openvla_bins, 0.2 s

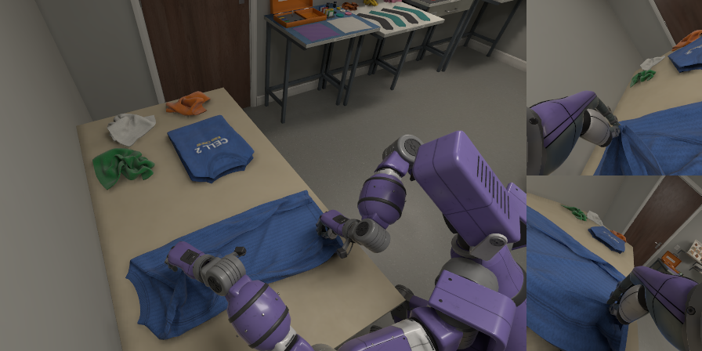R 195 190 975, -10 56 82, -47 -75 46, 0, tips 15 48 121, 23 57 126, 5 56 125, -12 51 121. L -226 242 847, -35 48 80, 78 62 -3, 0, tips 18 -51 120, 21 -61 127, 4 -49 122, -12 -49 122. Base. Camera 1697, 2 -69 -73

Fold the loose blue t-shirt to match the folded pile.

126 128 135 134 126 129 0 128 128 128 128 128 128 128 128 128 128 128 128 119 128 148 131 121 128 0 128 128 128 128 128 128 128 128 128 128 128 128 128 128 128
